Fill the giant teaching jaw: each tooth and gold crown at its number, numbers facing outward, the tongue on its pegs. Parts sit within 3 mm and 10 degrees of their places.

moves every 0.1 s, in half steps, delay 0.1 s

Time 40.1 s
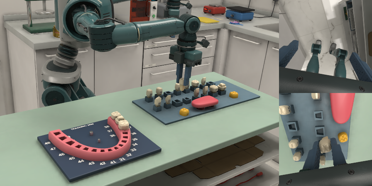C523 R541617540501600501574500432023e469572517 L544606684499600500506500400110e507564748

R436498415500468500500
R436500415500468502500
R438500416500466502500
R438500416500466500500
R436500415500466500500e441516501
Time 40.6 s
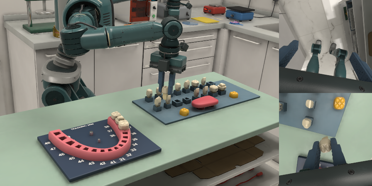C523 R524617517502600501591499459023e448575515 L544606684499600500506500400110e507564748

R436500415500468502500e449518502 Le500496500
R438502418500468502500e453516505
R438506418498466500500e457510506
R436508415498466500500e461508506
R438508416500466500500e471506506
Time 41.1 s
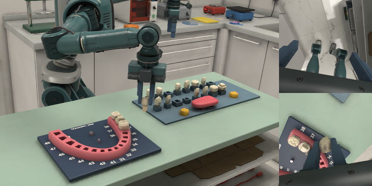C523 R506618493502600501599499489023e436579516 L544606684499600500506500400110e507564748

R441510420500468500500e477504505
R455510438498472502500e485504504
R470506459498478502500
R485502479498488500500
R495502495500496500500
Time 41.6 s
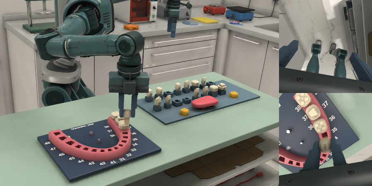C523 R496620478501600500599499512023e432580517 L544606684499600500506500400110e507564748

hold
hold
hold
hold
R502522498498500498500
R502542498
